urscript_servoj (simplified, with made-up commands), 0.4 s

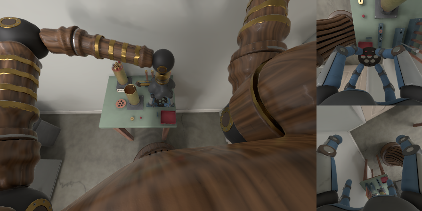R joints 30 107 84 117 72 87 -57, 108 -752 427, 0 0 -100, 0 100 0, 195, tips 0 -110 179, 109 0 179, 0 109 179, -109 0 179. L joints 2 93 -101 120 -93 79 139, 383 -161 232, 0 1 -100, 93 38 0, 57, tips 0 38 179, 40 1 179, 0 -39 179, -40 0 179. Torso joints 467. Base. Camera 93 -28 829, 39 -16 -91, -37 -93 0
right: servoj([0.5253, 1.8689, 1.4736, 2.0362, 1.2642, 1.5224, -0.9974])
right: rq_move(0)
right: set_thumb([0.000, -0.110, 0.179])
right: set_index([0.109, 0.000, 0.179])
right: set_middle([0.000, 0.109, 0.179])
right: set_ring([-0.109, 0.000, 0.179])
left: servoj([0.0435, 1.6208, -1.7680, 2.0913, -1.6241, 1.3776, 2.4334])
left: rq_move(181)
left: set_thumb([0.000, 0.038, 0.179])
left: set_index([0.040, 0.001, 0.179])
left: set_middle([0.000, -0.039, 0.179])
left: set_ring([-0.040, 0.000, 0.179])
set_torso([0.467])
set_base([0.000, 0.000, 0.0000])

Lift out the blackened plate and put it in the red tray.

right: servoj([0.5227, 1.8695, 1.4719, 2.0386, 1.2626, 1.5229, -0.9974])
left: servoj([-0.0902, 1.5285, -1.8599, 2.0340, -1.7439, 1.3264, 2.5216])
left: rq_move(200)
left: set_thumb([0.000, 0.028, 0.174])
left: set_index([0.023, 0.000, 0.172])
left: set_middle([0.000, -0.022, 0.173])
left: set_ring([-0.023, 0.000, 0.172])
set_base([0.000, 0.000, -0.0006])
